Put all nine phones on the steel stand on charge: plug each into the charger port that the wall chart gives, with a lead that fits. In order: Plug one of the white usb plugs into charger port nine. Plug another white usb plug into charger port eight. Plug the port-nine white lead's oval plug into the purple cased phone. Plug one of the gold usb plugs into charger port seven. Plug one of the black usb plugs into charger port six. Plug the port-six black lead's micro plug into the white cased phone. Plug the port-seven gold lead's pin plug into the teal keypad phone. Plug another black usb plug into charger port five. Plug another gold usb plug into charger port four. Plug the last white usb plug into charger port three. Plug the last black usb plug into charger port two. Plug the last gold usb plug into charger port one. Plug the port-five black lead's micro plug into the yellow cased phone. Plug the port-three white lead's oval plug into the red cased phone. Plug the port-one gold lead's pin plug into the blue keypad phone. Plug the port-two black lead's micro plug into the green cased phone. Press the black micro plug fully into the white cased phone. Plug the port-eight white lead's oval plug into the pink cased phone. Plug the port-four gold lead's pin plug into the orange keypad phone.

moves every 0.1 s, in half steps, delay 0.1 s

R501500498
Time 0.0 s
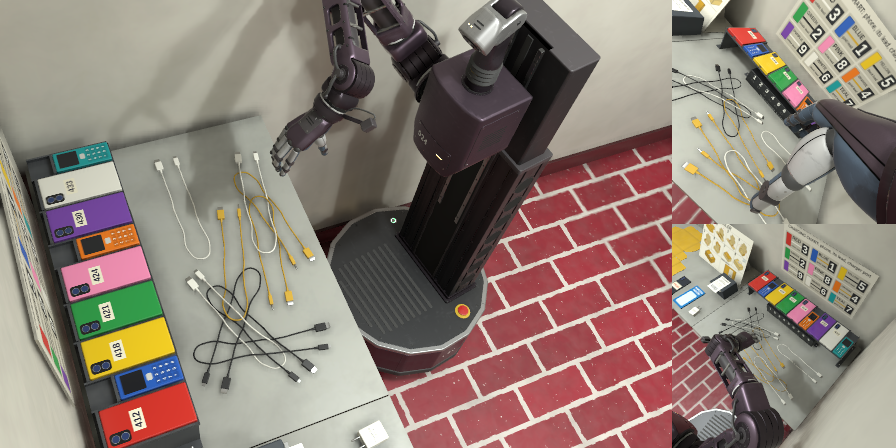C557 R520791467500600500416500446080t513490603i518589604m503590605r489590602l476588586e532732546

Rm500499500
Ri498500500m500484499r500491501l500498501
Ri496500500m500463488r500464495l502480506
Ri496500500m501452468r502446473l505455497
Ri497500500m502463463r502455456l506448474
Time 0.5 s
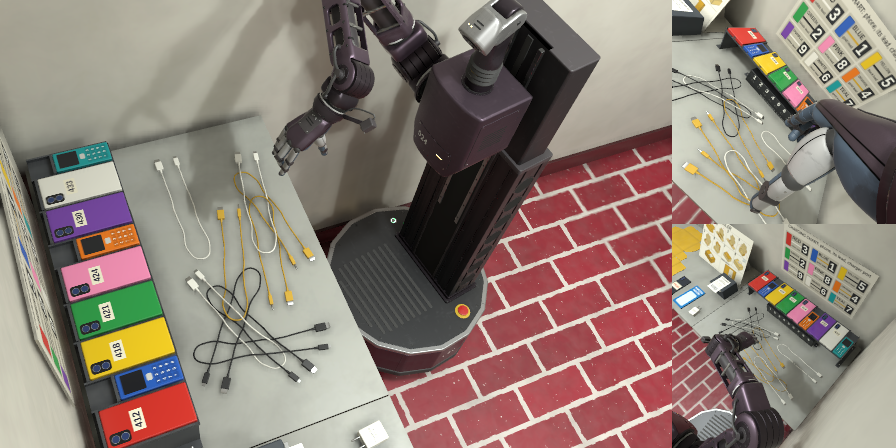C557 R520791467500600500416500446073t513490603i515589604m503563600r489567602l477577590e531732546

Rm502483472l504466460
Rr501496480l502488467
Rm500499494l500499487
Rt500501500i500499500m500500496r500501495l500501495
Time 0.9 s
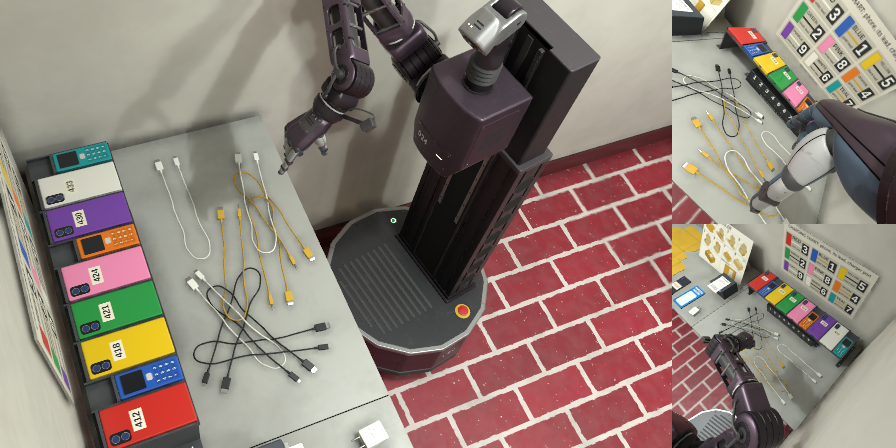C557 R520791467500600500416500446060t513489603i513589604m505537566r492533559l482532553e531732546

Rt500508501i499491500
Rt500512496i500487494
Rt500515490i500485488
Rt500513487i500488488
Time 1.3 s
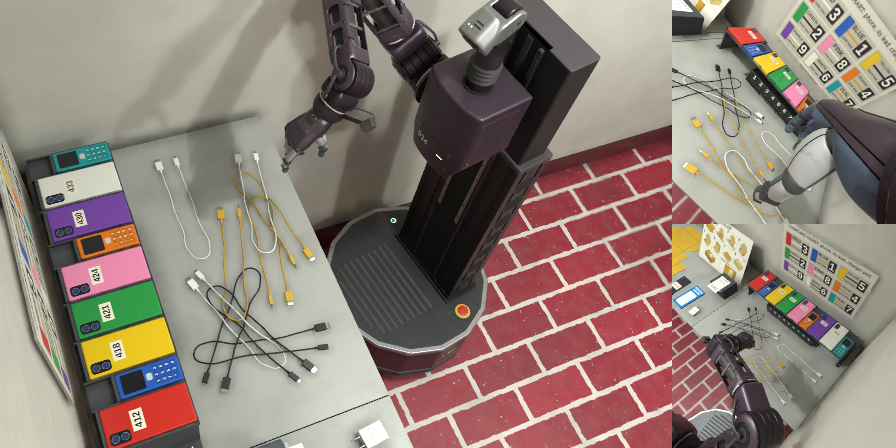C557 R520791467500600500416500446044t513499603i513577602m505537563r492534555l482533550e531732546

Rt500511490i500490493
Rt501511494i501490497
Rt501508498i501495499
Rt500509498i501492497m500500499r500500499
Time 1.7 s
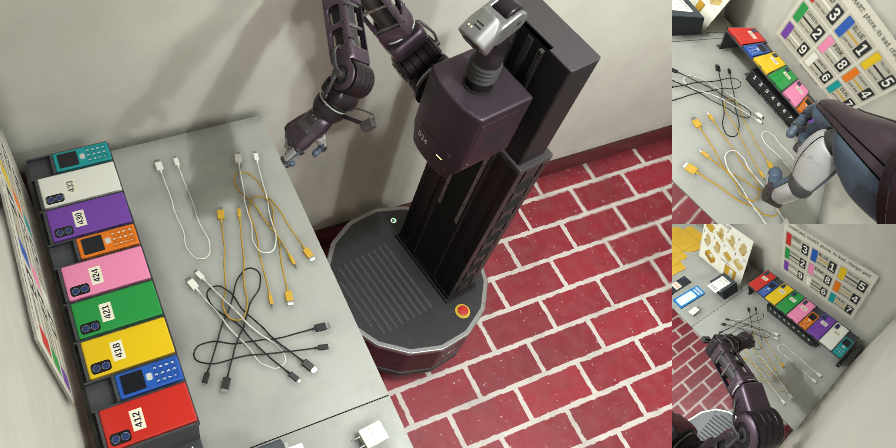C557 R520791467500600500416500446023t514514591i513563592m505537563r492534555l482533550e531732546

Rt500502500i500498500m500500499r500500501
Rm499500500r500500501
Rt501499500m500500501
Rt500506498i501491497m500500499r500500499l500500499
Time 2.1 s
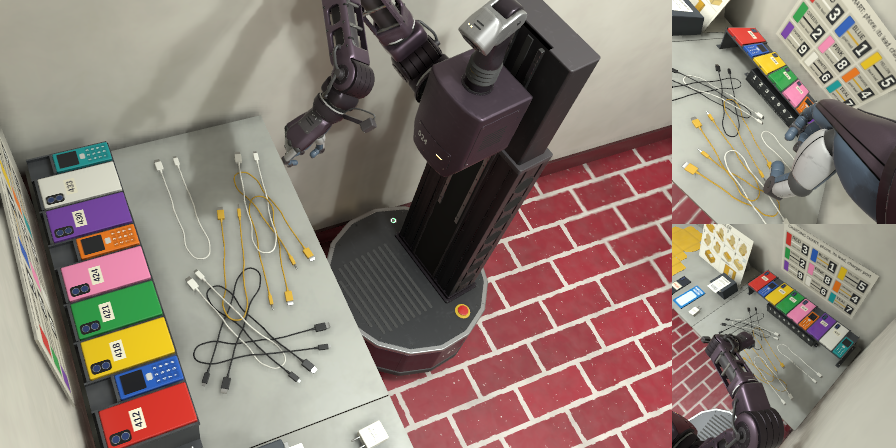C557 R520791467500600500416500446017t514518590i514560591m505537562r492534556l482533550e531732546

Rt500501500i500499500m501500500r500500499l501500500
Ri500502501
Rm500500501l500500501
hold
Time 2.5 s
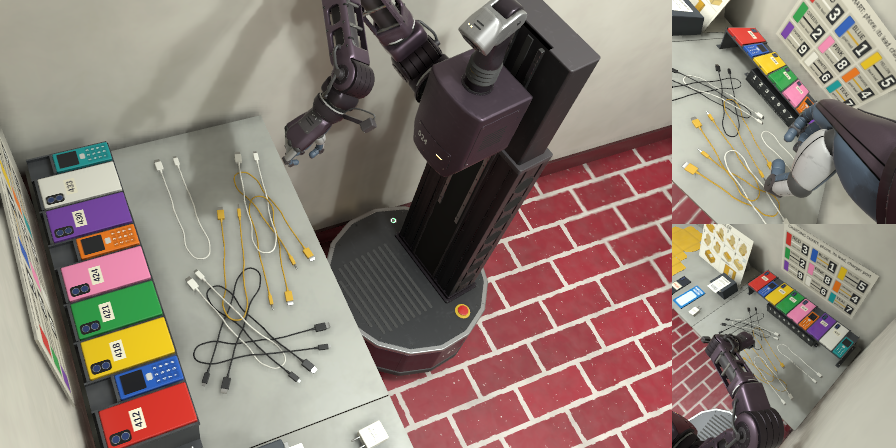C557 R520791467500600500416500446015t514520590i514559591m506537562r492534555l482533550e531732546

hold
hold
hold
R504498498
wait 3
R504498498
R504490498e500490500
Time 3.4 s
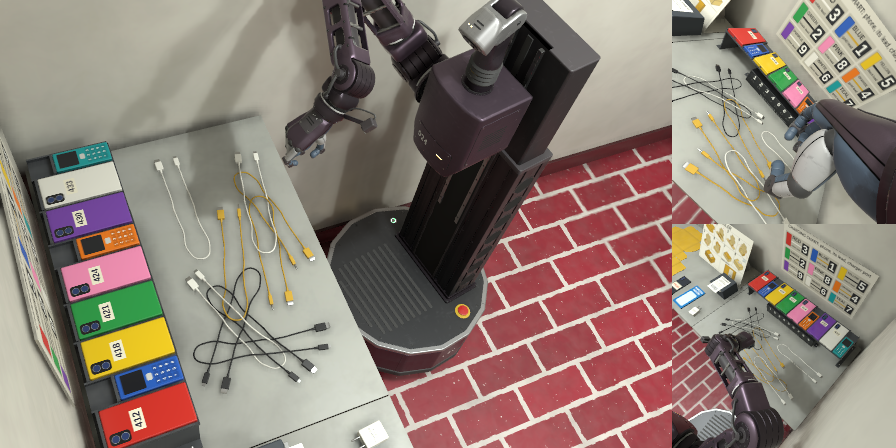C557 R520791467500600500416500446016t514519590i514560592m505537563r492534555l482533550e532732546

R501480498e500480500
R501472498e500470500
R503464500e500464500
R503454500e500458500
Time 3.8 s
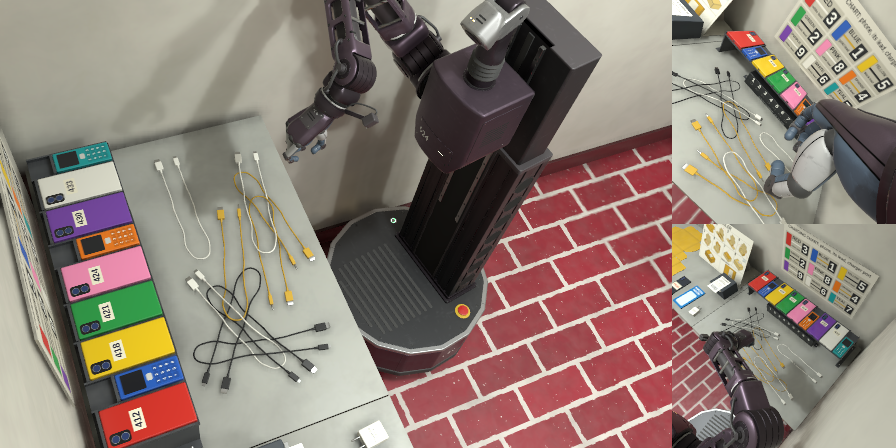C557 R520786467500600500416500446016t514519590i514560592m505537563r492534555l482533550e532729546

R501448498e500456503
R501446498e502456501
R501452498e502456501
R503456500e500458500
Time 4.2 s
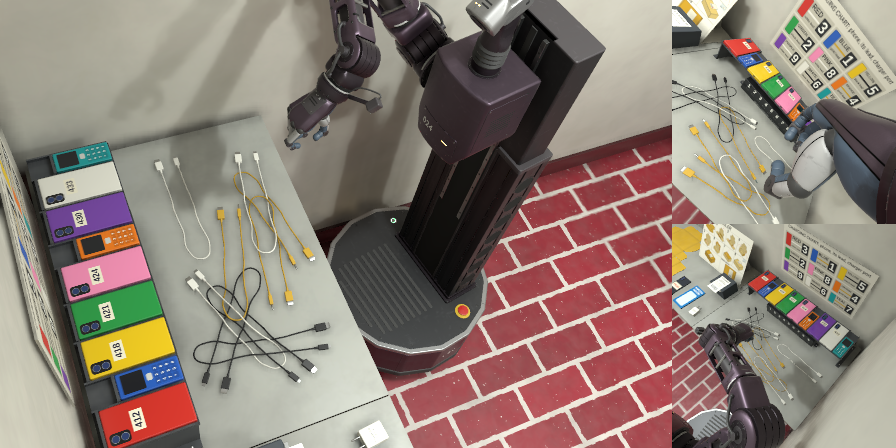C557 R520776467500600500416500446017t514519590i514560592m505537563r492534555l482533550e532720546

R503458500e500458500
R503458497e500458500
R503458497e500458500
R501458498e500458500
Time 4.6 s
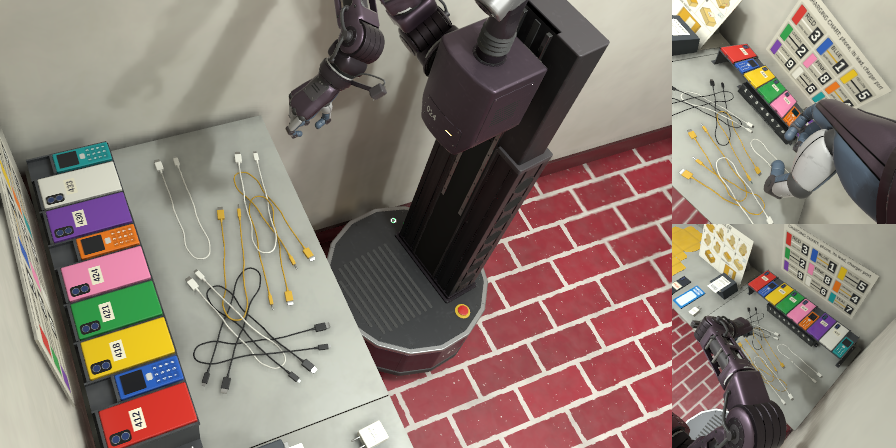C557 R520767467500600500416500446017t514519590i514560592m505537563r492534555l482533550e532711547

R501458498e499458502
R503458500e500458500
R503458500e500458500
R503458500e500458500
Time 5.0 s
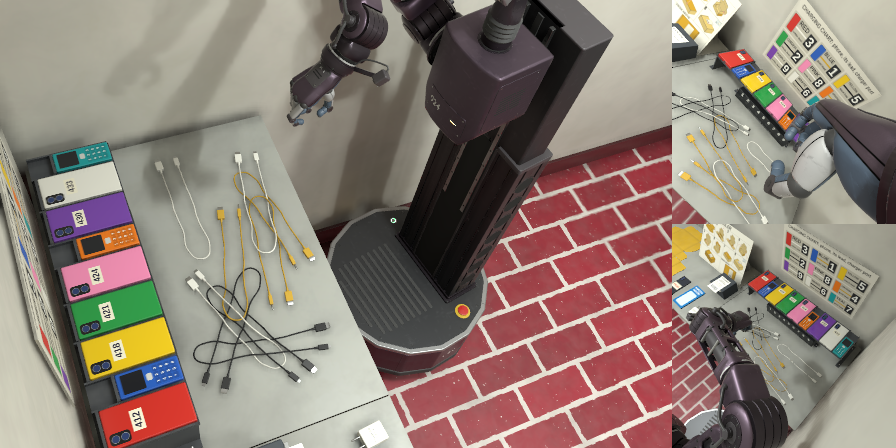C557 R520758467500600500416500446017t514519590i514560592m505537563r492534555l482533550e532702547

R501460498e498458499
R503456497e498456499
R503454497e500456500
R503454500e502458501
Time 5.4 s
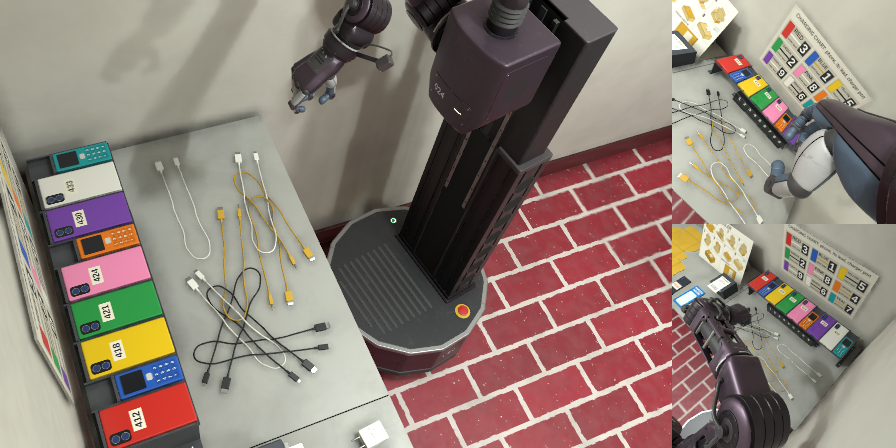C557 R520749467500600500416500446017t514519590i514560592m505537563r492534555l482533550e532693546

R503458500e500458500
R503458500e498458499
R503458497e500456500
R503454497e500456500
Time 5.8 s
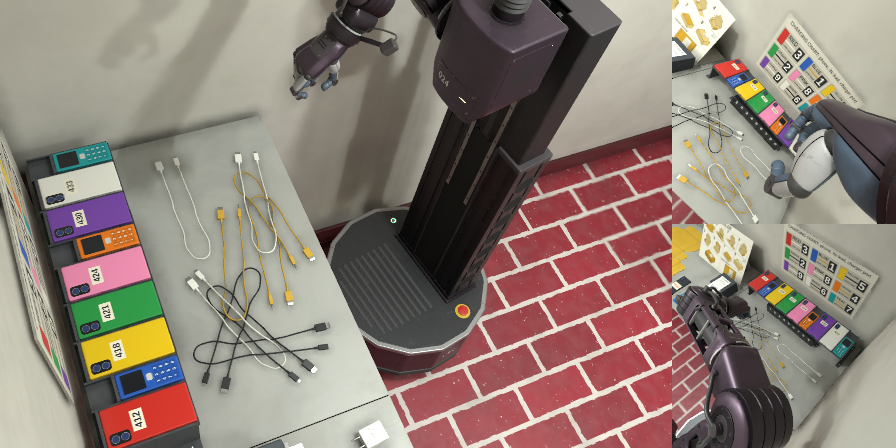C557 R520741467500600500416500446017t514519590i514560592m505537563r492534555l482533550e532684547

R501456498e500456500
R503458500e499456502
R503456500e500456500
R503456497e500456500
